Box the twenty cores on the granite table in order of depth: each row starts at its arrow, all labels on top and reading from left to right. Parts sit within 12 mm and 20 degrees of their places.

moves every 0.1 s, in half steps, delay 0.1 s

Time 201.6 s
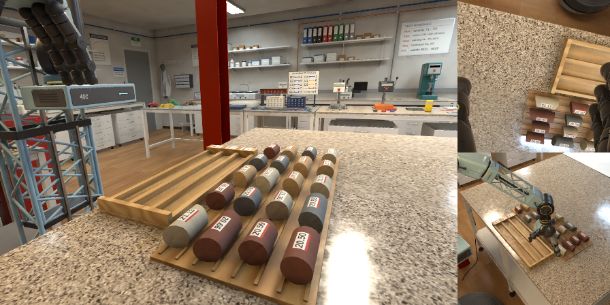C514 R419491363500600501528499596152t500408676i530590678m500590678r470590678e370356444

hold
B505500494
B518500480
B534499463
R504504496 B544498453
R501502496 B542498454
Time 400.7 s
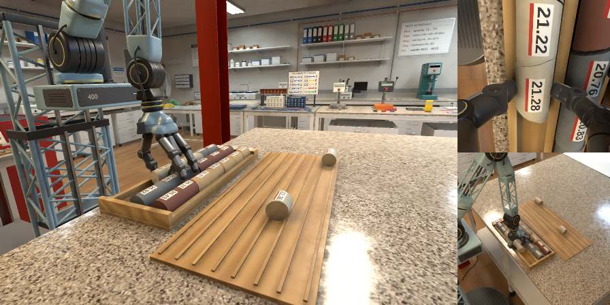C514 R449559434506600497590493457038t500468675i530597675m500530677r470597675e440375443

hold
hold
hold
R500498500
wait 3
Rt500524492m500463485
R500500500500500500500t500512497i500499500m500481495r500499500
Rt500499500i500501500m500499500r500501500
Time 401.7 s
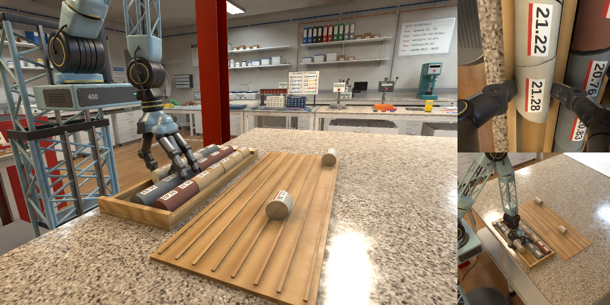C514 R449559433507600496590492457039t500468675i530596675m500530677r470596676e440375443

R499492502i500501500m500501500r500501500
R496478502i500500501r500500501
R505456497i500499500r500499500
R519436487i500504498r500504498
R544438470502500501500t500499500i500515491m500501500r500515491
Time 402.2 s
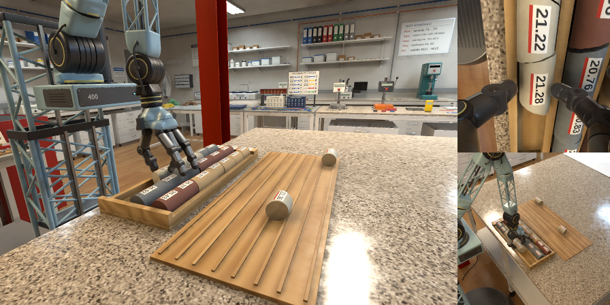C514 R449554433507600496590492457041t500467675i530597676m500531678r470597676e435371444

R567458452i500517490r500519489
R585482441i500516490r500518488
R591496436t500499501i500514490r500515489
R592502439i500511491r500510492
R590506438500500500500i500508493
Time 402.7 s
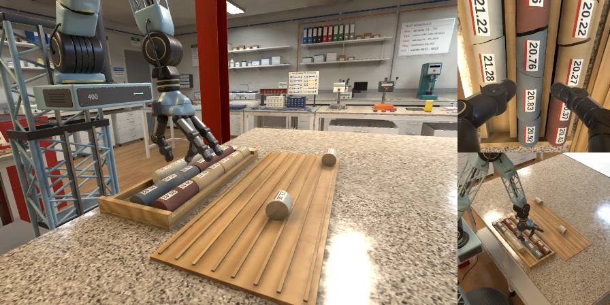C514 R466545422506600497590494457042t500466675i530616664m500532678r470618663e425367438

R590508438r500503497
R590508438500500500500
R589506439500500500500
R589506439
R592506439500500500500i500501500
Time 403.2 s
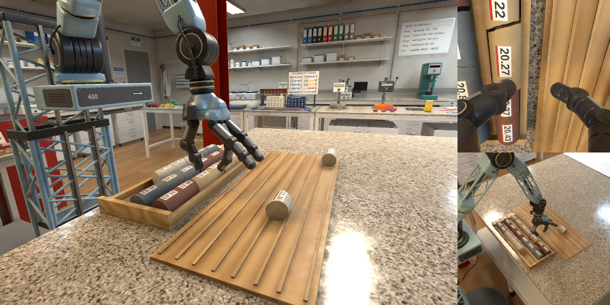C514 R489547406505600498590495457043t500466676i530624657m500532678r470624657e432378428

R592506439
R592506439500500500500
R589506439e533556468
R586506442e533556470
R579506444e532556475
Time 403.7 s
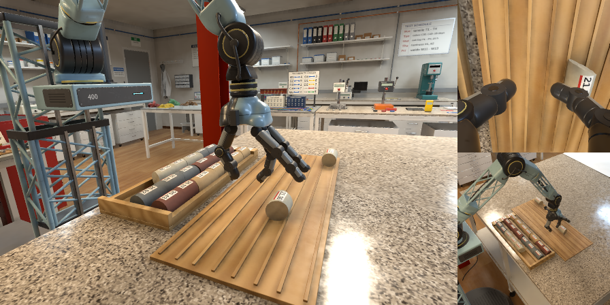C514 R513548391503600499590497457043t500466676i530625657m500532678r470624657e441391419

R567504455498500499500e528546482
R547504469e520534488
R526500482
R508500494
hold
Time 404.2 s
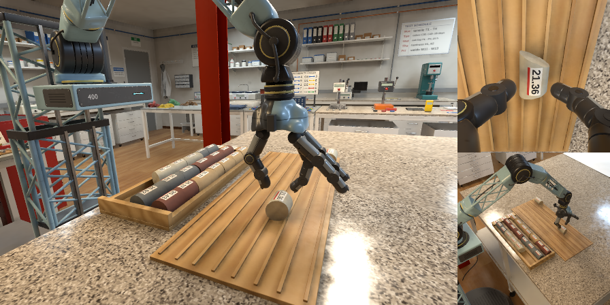C514 R528549381503600499590497457043t500466676i530625657m500532678r470624657e447402415

R500500500
hold
R498508499t500498500m500502501
R498522499
R498536499
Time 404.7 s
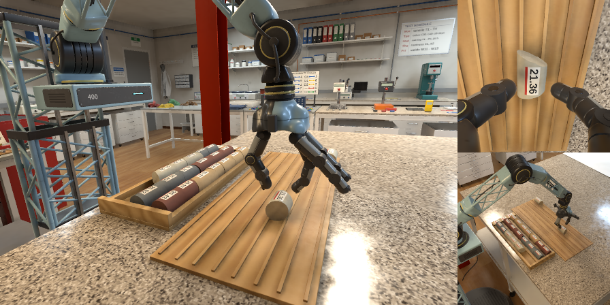C514 R528550381504600498590496457044t500465676i530625657m500533678r470624657e447402415

R500542500m500501500
R500536500
R500528500
R498516499
hold
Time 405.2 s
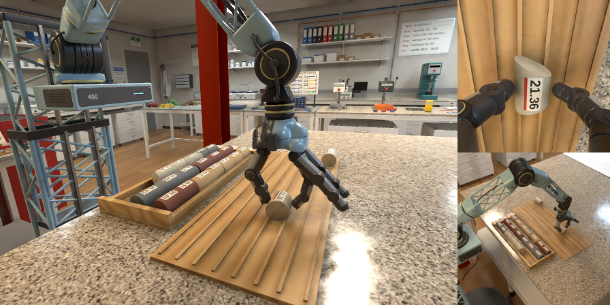C514 R528559380504600499590496457047t500464676i530625657m500534678r470624657e450408413

hold
hold
Rt500503500m500497500
Rt500506500m500494500
Rt500502500
Rm500498499
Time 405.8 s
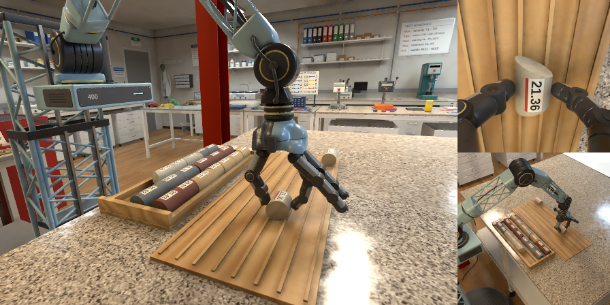C514 R528559380504600498590496457043t500465676i530625657m500532679r470624657e450408413

Rt500511497i500498502m500483495r500496503
Rt500522493i500494505m500469488r500494505
R500498500t500529489i500491508m500460482r500492506
R500490500i500491507m500461483r500492506
R500478500t500528490i500492506m500460483r500492506
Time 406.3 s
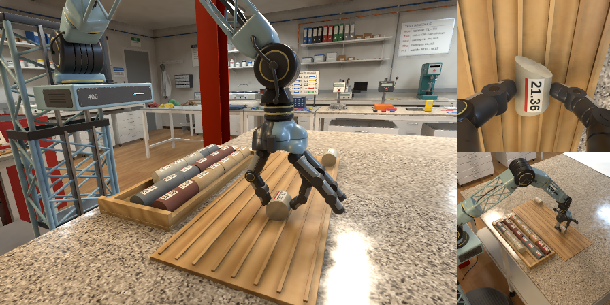C514 R528559380504600499590496457039t500467676i530618663m500529678r470618662e450408413

R499456502i500492506r500492505
R488438505i500492505r500492505
R461428514i500492505r500492505
R434432525i500495503m500460482r500493504
R410452534i500494503r500494504
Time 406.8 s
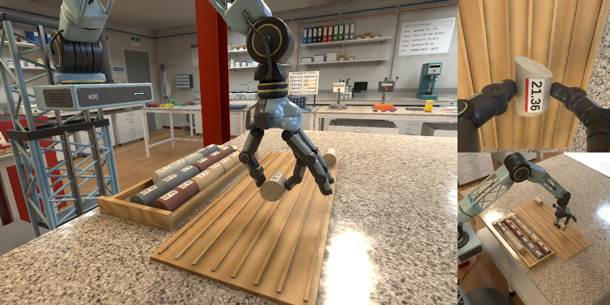C514 R523547382504600498590496457039t500467675i530606671m500530678r470606670e445399416

R398474539r500494504
R391492541i500495502r500494503e446444514
R391500541i500495502r500493504e449452514
R391504541500500500500i500495502r500494503e453456515
R393504542i500495502
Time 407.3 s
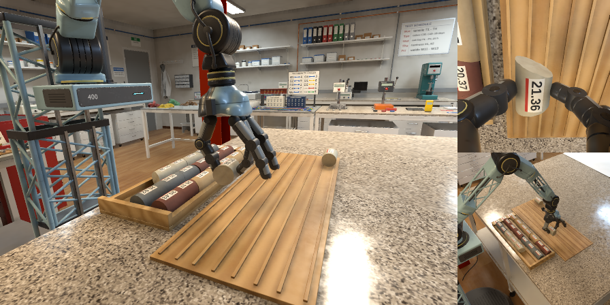C514 R496542392505600498590495457039t500467675i530599674m500530678r470597675e431382421

R393502542500500500500
R391502541
R390502540500500500500
R392504540
R391504541500500500500
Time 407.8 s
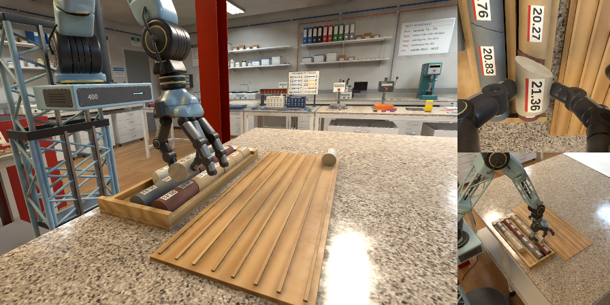C514 R469544402506600497590493457039t500467675i530595676m500530678r470595676e420371427

R394504541
R398502539
R406502536
R430502527
R453502518
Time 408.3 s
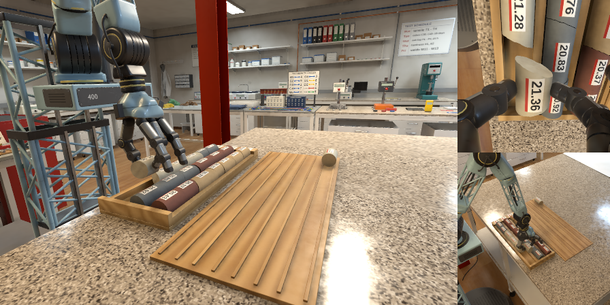C514 R443545412507600496590493457039t500467675i530595676m500530678r470595676e412365431

R478500507
hold
R500498500500500500500
hold
hold
R503512505
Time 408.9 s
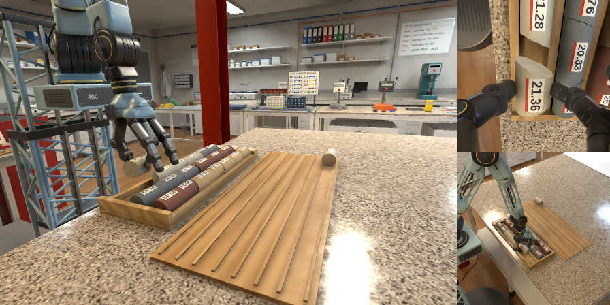C514 R439545413506600497590493457039t500467675i530595676m500530678r470595676e410364432

R505526510
R508540515
R508544515
R508542515
R505536512500500500500
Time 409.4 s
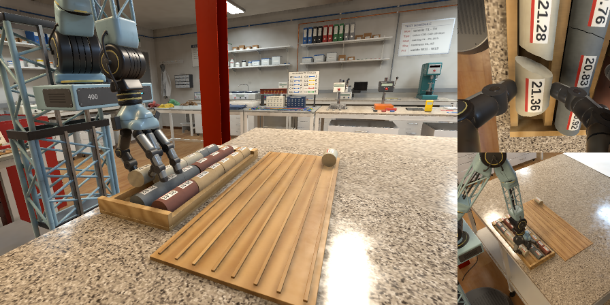C514 R440554416506600497590493457039t500467675i530595676m500530678r470595676e420370430

R504526511
R502518507
hold
hold
hold
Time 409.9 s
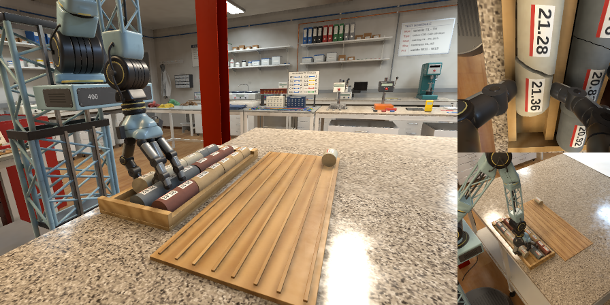C514 R441559418507600497590492457039t500468675i530596675m500530678r470597675e428375428

hold
R500498500500500500500
hold
hold
hold
R500500500t500517495i500499501m500475491r500499501
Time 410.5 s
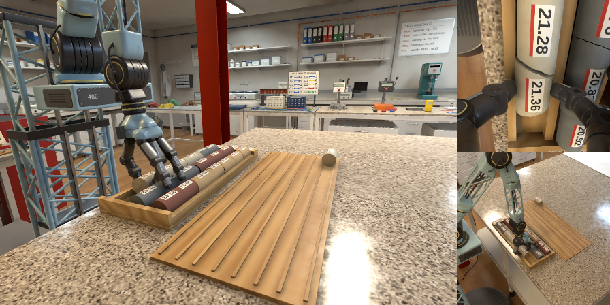C514 R441559418507600496590492457039t500468675i530596675m500530678r470597675e428375429

Rt500503499i500499500m500495499r500499500
Rt500499500i500500499m500501500r500499500
Ri500500499r500500499
R499494502t500499500i500500501r500501500
R499482502502500501500t500499500i500500501r500500501
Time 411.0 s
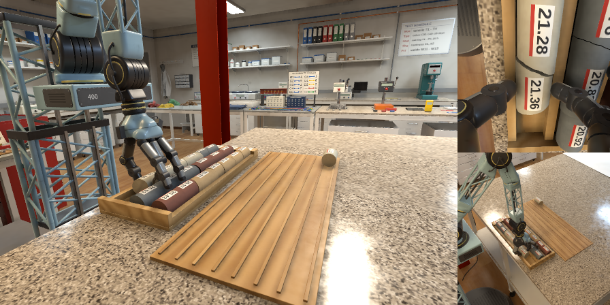C514 R441559418507600497590492457042t500466675i530596675m500532678r470597675e428375429

R505462504r500500501
R520440507i500507496m500501500r500507496
R545434515i500517490r500515491
R576450525i500520488r500516490
R596474532i500519487r500516489
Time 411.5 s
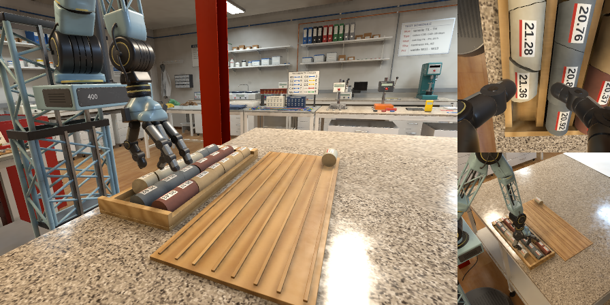C514 R447546420507600497590493457043t500466675i530606670m500532678r470607670e419366435

R606492536i500513490r500513490
R606500536i500508493r500510492
R606504536i500505496r500507495
R606504536500500500500
R606504536
